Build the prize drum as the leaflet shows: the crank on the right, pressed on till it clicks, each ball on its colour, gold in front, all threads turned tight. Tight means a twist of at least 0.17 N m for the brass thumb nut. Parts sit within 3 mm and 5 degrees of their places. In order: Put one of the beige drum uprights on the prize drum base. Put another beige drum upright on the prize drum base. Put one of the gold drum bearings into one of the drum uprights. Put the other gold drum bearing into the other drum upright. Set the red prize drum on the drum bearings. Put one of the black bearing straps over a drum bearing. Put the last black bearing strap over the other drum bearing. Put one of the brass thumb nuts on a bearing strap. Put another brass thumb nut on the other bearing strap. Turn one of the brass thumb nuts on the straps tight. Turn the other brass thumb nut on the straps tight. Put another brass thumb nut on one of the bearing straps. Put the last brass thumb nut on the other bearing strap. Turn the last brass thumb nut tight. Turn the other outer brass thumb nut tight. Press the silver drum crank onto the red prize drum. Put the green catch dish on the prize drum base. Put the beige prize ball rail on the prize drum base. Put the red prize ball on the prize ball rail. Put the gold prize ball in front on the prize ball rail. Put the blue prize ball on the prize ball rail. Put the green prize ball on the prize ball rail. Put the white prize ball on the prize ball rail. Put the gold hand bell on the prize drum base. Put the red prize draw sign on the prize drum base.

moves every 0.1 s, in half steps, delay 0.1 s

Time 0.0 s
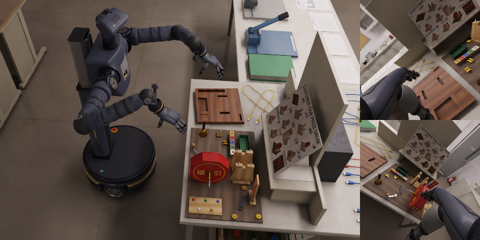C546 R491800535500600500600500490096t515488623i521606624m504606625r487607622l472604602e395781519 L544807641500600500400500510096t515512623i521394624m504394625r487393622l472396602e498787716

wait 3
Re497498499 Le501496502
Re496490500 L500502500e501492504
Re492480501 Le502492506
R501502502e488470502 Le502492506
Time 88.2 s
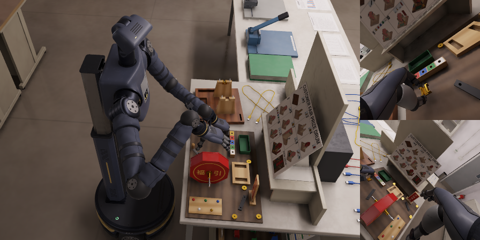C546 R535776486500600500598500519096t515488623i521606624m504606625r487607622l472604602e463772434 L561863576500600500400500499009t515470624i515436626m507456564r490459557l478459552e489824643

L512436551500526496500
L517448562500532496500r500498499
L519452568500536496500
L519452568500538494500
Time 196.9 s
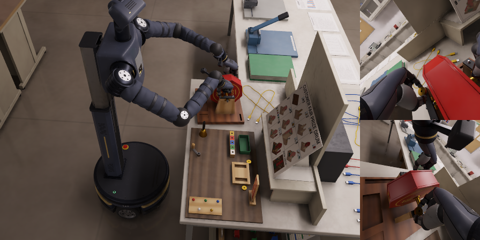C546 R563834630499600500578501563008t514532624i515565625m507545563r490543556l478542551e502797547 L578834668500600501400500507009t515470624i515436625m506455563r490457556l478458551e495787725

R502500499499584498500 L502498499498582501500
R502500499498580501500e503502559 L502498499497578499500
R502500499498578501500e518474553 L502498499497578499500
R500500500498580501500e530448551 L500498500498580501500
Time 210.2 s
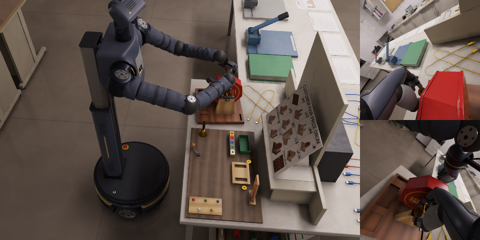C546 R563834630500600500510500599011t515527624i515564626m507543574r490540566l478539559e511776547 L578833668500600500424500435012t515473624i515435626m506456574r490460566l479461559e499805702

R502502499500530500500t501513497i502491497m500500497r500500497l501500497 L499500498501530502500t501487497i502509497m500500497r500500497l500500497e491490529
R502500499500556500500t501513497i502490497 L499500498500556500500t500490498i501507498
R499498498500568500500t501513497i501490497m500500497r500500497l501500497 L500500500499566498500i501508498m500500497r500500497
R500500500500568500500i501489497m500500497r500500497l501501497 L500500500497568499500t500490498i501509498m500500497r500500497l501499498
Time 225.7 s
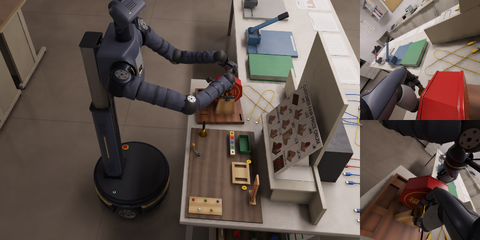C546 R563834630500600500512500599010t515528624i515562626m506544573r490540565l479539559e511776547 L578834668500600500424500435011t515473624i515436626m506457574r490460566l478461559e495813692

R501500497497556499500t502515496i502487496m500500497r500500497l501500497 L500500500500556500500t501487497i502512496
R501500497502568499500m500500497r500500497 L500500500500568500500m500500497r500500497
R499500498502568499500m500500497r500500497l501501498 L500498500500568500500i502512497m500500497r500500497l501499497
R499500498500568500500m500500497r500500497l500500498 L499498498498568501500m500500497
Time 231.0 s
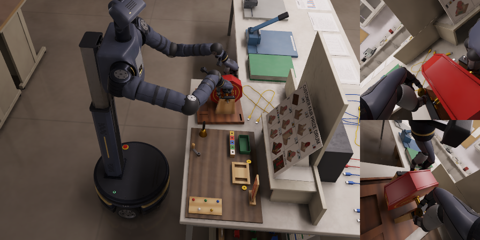C546 R563834630499600499582501557009t515529624i515563626m507544566r490541558l479540553e511771542 L578834667499600501401499515010t516471624i515437625m507456567r490460559l479461554e489812706

R500500500500592500500r500501498l500501499 L501500502498592501500
R500500500500594500500m500501498l500501499 L500500500498594501500m500500497r499499499l500499498
R499500498500594500500r500501499 L500498500497594499500
R497500499498594501500e498508586 L500498500497594499500t498487496m500499498r500499499l500499499
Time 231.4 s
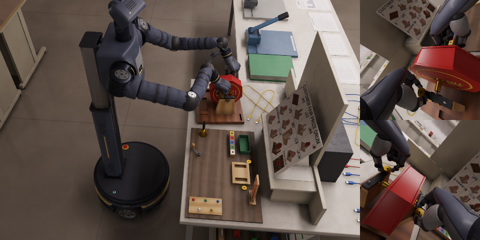C546 R563834630500600500600500491009t515530624i516563625m507545563r490542556l478541551e512776553 L578834667499600501433498575010t516471624i515437625m507456564r490459557l479459552e492805713

R498500501498594501500 L500500500498594501500
R496500501498570501500 L499498498498570501500
R496500500498532501500 L499498498498532501500r499499499
L499498498
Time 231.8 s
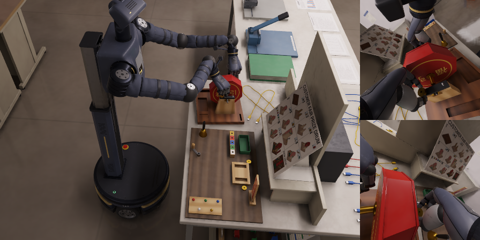C546 R563834630500600500578500437009t516530624i516563625m507545562r490542556l478541551e510778572 L578834667499600500485500599010t516471624i515437625m507455562r490458556l478459551e503796707

L499498498500502500500
hold
R498500501
Rt500508498i501491498 Lt499491498i502509498
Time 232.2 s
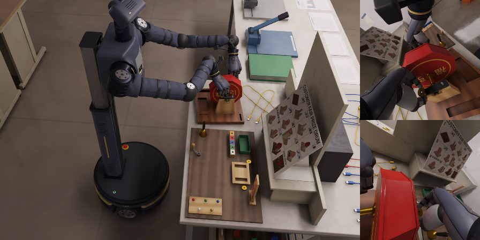C546 R563834630500600499578500437009t516530624i516563625m507545562r490542556l478541551e510778572 L578834667499600500486500599010t516471624i515437625m507455562r489457556l478459551e503796707

Rt500502499i500497499 Lt500497499i501503499
R498500501500490500500t500499500i500501500 L499498498500490500500t500501500i500499500
R500500500500450500500t500498500i500502500 L500500500502450499500t500502500i499498500
R500500500501412502500t500496500i500503500e510488411 L500500500502412499500t499503500i499496500
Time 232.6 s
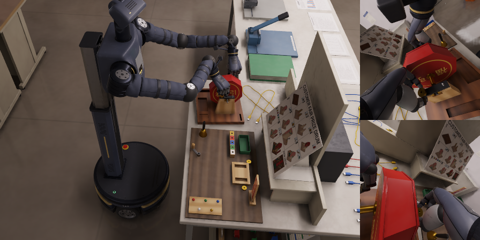C546 R563834630500600499583500444011t516529624i515565626m507545562r490542556l478541551e510778571 L578834667499600500478499597013t516473624i516436626m507455562r489457556l478459551e502797707

R499498498501396502500t500496500 L499500498500396500500t500503500e441542530
R499500498502392499500i500503500m500500501 L499500498500392500500t500501500i500497500m500500502r500501502l500501502
R499500498502392499500t500499500m500499505r500498503l501498503e496484414 L500500500500392500500m500501506r501503503l500501504
R500500500501392502500t499500500m500499506r500497503l501497503e498468432 L502500499502394499500t499500500r500502506l500501503e481536473
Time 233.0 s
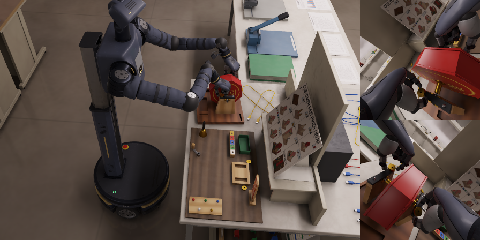C546 R563834630500600499596500528017t516525624i515568626m507545564r490542557l478541552e512774548 L578834667499600500410499544017t516475624i515432626m507455565r490459558l478459553e489807713

R501500502503406501500m500499506r500499505l500499505 L502500499502408499500m500501504r500501504l501501505
R502498499504422500500m500500502e499482475 L501500502502422499500m499500502l501501504
R502498499502430499500m500500502r500500503l500500503 L499502503502430499500m499500502r500500502l501501504
R503498501502434499500m500500502r500500502 L500502500503434501500m500500502r500500502
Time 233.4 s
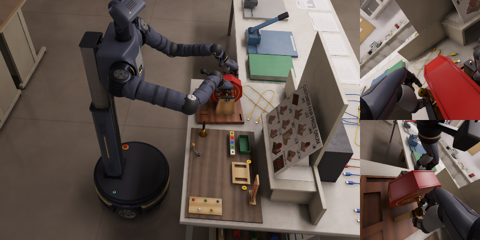C546 R563834630500600499565501576016t515525624i515569626m507544569r490540561l478540556e512770542 L579834668500600500401500489017t515475624i515431626m506456569r490460562l478461558e489811706

R501500502503434501500r500500502l500500502 L499502498501434502500m500500502r500500502
R500498500500434500500m500500502r500500502l500500502 L499502498501434502500m500500502r500500502
R499500498500438500500m500500502r500500502 L498502501503438501500m500500502r500500502
R500500500502462499500m500500502r500500502l501500501 L498500501503462501500m500500502
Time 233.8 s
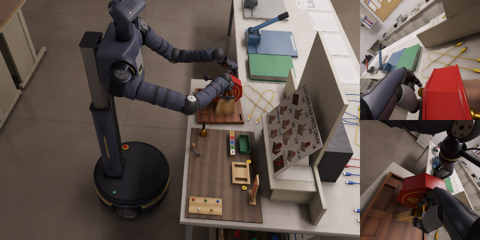C546 R563834630500600499521501598016t515525624i515569626m507544571r490540564l478539559e511773544 L579834668500600499418500443017t515475624i515431626m506457571r490460565l479461559e493814695

R498500501502486499500m499500502 Lm500500502
L497500499501498502500m500500502
Rm500500501 L499500498m500500502
Rm500500501
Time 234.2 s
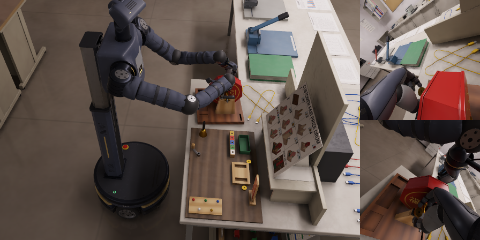C546 R563834630500600500510500600016t515525624i515569626m506543573r490540566l479539559e511775547 L578834668500600500425500434016t515475624i515431626m506457573r490460566l479461559e495814691

hold
hold
R501500502
hold
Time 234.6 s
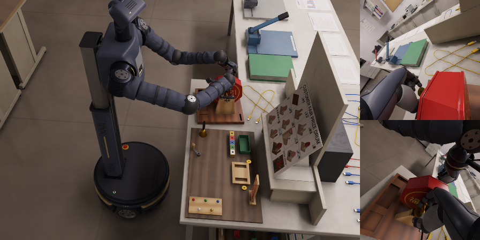C546 R563834630500600500510500600016t515525624i515569626m506543574r490540566l479539559e511775547 L579834668500600500425500434016t515475624i515431626m506457574r490460566l479461559e495814690

R500500500
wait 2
R500500500498500501500t500503500i500495500 L501500502t500496500i500506500
Rt500504500i500494500 Lt500495500
R501500502500502500500t500504500 L501500502500502500500t500495500i500507500
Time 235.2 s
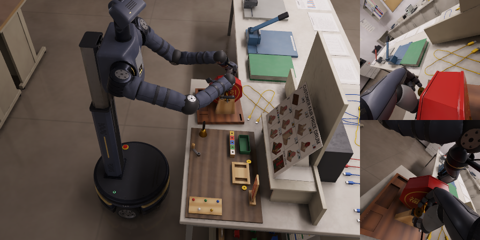C546 R563834630500600500510500600015t515525624i515568626m506543574r490540566l479539559e511775548 L579834668500600500425500434015t515475624i515432626m506457574r490460566l479461559e495814690

Rt500504500i500494499 Lt500495500i501507500
Rt500502500i500496499 Lt500498499i500504499
R502500499500506500500t500507498i501492498m500500498r500500499l500500499 L500500500500506500500t500493498i501508497m500500499r500500499l500500499
R502500499498530501500t501512496i502488496m500500497r500500497l500500497 L500500500500530500500t501488496i502513495m500500497r500500497l501500497
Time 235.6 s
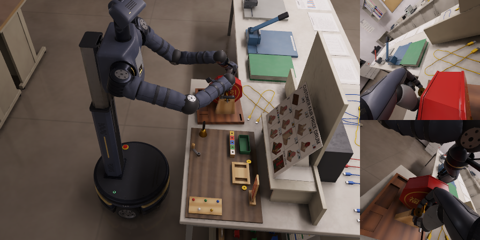C546 R563834630500600500511500599011t515527625i515563626m506543574r490540566l479539559e511775548 L579834668500600500424500435010t515472625i515437627m506457574r490460566l479461559e495814691

R501500497497554499500t501513496i502488496m500500497e502472470 L497500499500554500500t501486496
R499500498499564498500t501514496i502487496m500500497r500500497 L497500499500564500500t501486496i502513496m500500497r500500497
R497500499502568499500t501513497m500500497r500500497l501501498e494506477 L500498500500568500500m500500497r500500497l501500497
R500500500502570499500t502513497m500500497l501501498e488544490 L500498500498570501500m500500497
